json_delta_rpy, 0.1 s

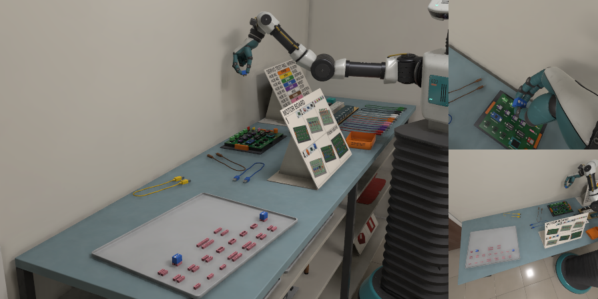R 495 -651 320, 14 38 -92, 59 -78 -23, 12, tips 15 34 125, 24 60 126, 6 61 125, -10 42 56, -22 42 51. Base. Camera 1879 1128 722, -55 -77 -31, -81 58 0

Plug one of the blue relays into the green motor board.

{"arm": {"position": {"x": -5.9, "y": -3.3, "z": -13.3}, "rotation": {"roll": 0.0, "pitch": 0.1, "yaw": -0.2}, "grip": 0.00}, "base": {"forward": 0.3, "left": 0.1, "turn_left": 0.0}}
